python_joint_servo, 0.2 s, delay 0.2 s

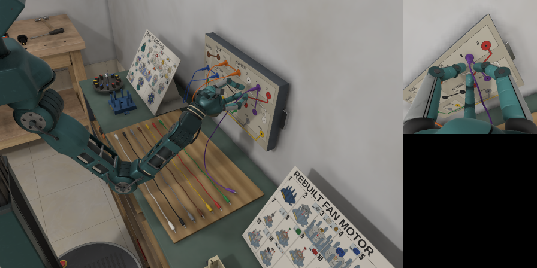R joints 24 28 113 81 -33 102, 662 -128 1219, 100 1 0, 0 -37 -93, 18, tips 0 -17 152, 15 9 152, -15 9 152. Torso joints 624. Base. Camera 121 -834 1766, 38 67 -63, 88 -48 2
arm.servo_j([0.418, 0.489, 1.965, 1.411, -0.574, 1.772])
arm.gripper.move(0.018)
arm.move_thumb(0.000, -0.017, 0.152)
arm.move_index(0.015, 0.009, 0.152)
arm.move_middle(-0.015, 0.009, 0.152)
torso.move(0.624)
base.move(0.000, 0.000, 0.000)

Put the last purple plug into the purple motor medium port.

arm.servo_j([0.523, 0.451, 2.080, 1.280, -0.831, 1.938])
arm.gripper.move(0.017)
arm.move_index(0.015, 0.008, 0.152)
arm.move_middle(-0.015, 0.008, 0.152)
